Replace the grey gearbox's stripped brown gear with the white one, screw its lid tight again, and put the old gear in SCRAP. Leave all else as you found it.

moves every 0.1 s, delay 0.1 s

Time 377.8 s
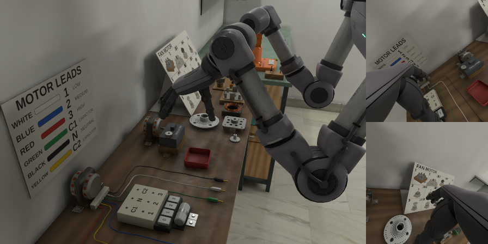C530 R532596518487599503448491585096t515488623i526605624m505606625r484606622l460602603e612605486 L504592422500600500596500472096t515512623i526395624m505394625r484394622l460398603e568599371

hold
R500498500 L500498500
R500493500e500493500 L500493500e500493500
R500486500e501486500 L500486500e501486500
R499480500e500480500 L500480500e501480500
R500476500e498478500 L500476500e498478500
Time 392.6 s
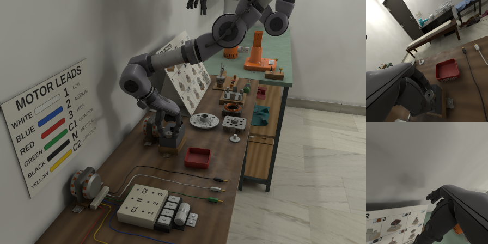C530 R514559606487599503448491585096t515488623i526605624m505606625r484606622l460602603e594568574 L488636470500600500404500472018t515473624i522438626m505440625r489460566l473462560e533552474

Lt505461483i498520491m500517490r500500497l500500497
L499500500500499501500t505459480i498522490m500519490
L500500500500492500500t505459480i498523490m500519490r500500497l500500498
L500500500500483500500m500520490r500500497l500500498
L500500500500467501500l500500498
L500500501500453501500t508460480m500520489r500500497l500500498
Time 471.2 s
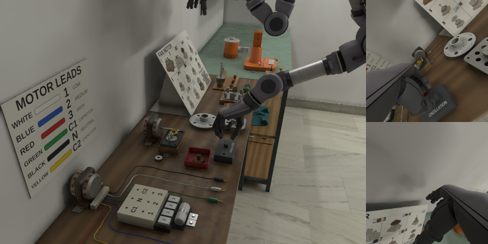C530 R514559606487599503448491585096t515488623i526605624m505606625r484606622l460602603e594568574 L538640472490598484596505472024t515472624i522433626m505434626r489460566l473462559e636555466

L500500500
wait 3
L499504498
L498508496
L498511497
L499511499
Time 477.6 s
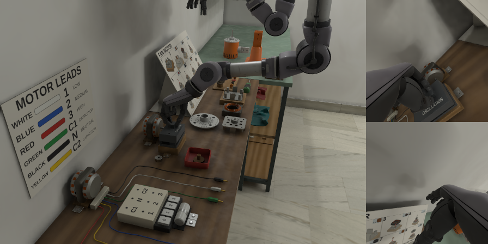C530 R514559605487599503448491585096t515488623i526605624m505606625r484606622l460602603e595568574 L491634484489598484596506473008t514466624i521443626m505443625r488457556l472460551e597570475

L501500499
L501495499
L500493500
L500492500
L500495501
L500497500
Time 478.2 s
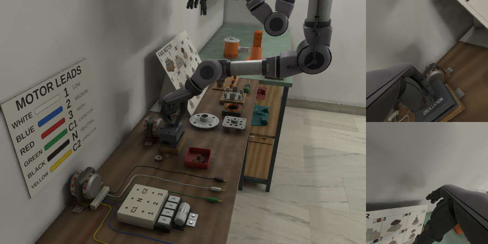C530 R514559606487599503448491585096t515488623i526605624m505606625r484606622l460602603e594568574 L491632484490598484596506473008t514466624i521443626m505442625r488457556l472460551e598570475

hold
hold
hold
L500501500
L500502500
L500504500
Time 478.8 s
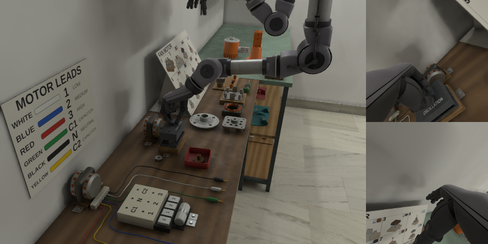C530 R514559606487599503448491585096t515488623i526605624m505606625r484606622l460602603e594568574 L491632484490598484596506473008t514466624i521443626m505442625r488457556l472460551e598570475

L500504500
L500505500
L500506500
L500507500
L500506500
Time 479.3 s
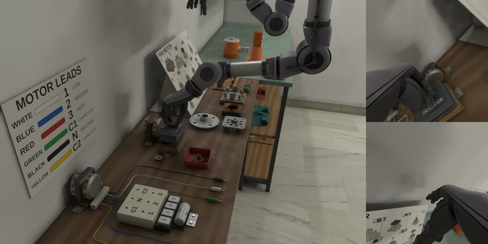C530 R514559605487599503448491585096t515488623i526605624m505606625r484606622l460602603e594568574 L491634484490598484596506473008t514466624i521443626m505442625r488457556l472460551e597570475

L500504500
L500502500
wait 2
Lt503486496i499508498m500505498
Lt501500500i500501500m500501500
Lt500501500i500499500m500499500
L500500501
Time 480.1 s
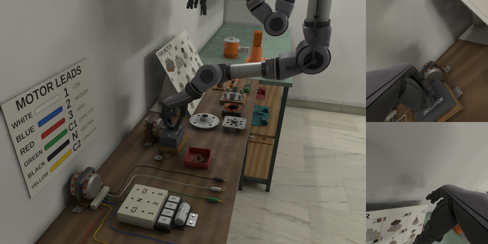C530 R514559605487599503448491585096t515488623i526605624m505606625r484606622l460602603e594568574 L491636484489598484596506473010t514467625i521443626m505442626r488457556l472460551e597570475

L500494501t500500499i500499499m500499499
L500486500i500499500m500499500
L498474496t500504500i501495500m500495500
L496470489t501508500i501490499m500492500r500502505l500501504
L489481475503500497500i501490499m500491500r500501505l501502506
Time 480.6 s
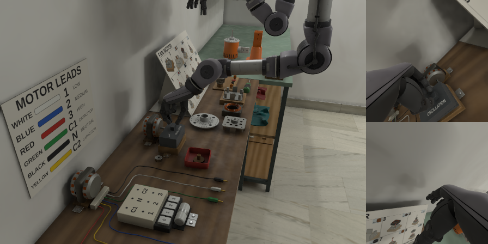C530 R514559606487599503448491585096t515488623i526605624m505606625r484606622l460602603e594568574 L491628483489598484596506473016t514470624i522439626m505438625r488457556l472460551e598570473

L483500462507500494500t501504500i501494500r500500506l501502507
L479515454509501494500r500501505
L479525455509501495500r500501505l500500503
L484532464507500496500l500500502
L488535474505499497500
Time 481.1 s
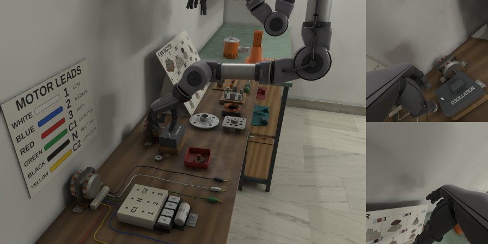C530 R514559605487599503448491585096t515488623i526605624m505606625r484606622l460602603e594568574 L483631465497600495596501472030t515476624i522431626m505431625r489459564l473462558e586568452

L494532485
L498527493
L500518498
L500511500
hold
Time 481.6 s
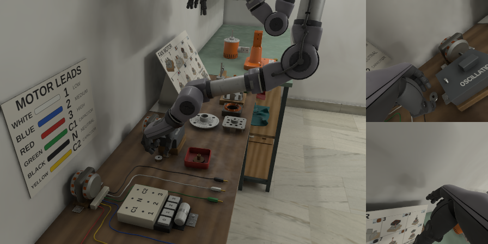C530 R514559606487599503448491585096t515488623i526605624m505606625r484606622l460602603e594568574 L480646458500600500596500473030t515476624i522431626m505431625r489459566l473462559e578567450

L500502500
hold
hold
hold
L500506501
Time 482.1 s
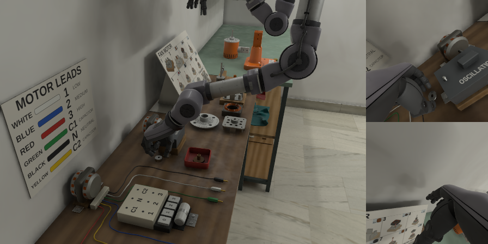C530 R514559605487599503448491585096t515488623i526605624m505606625r484606622l460602603e594568574 L480648458500600500596500473030t515476624i522431626m505431625r489459566l473462559e577567451

L500512501
L499512501
L499508500
L500505500
hold
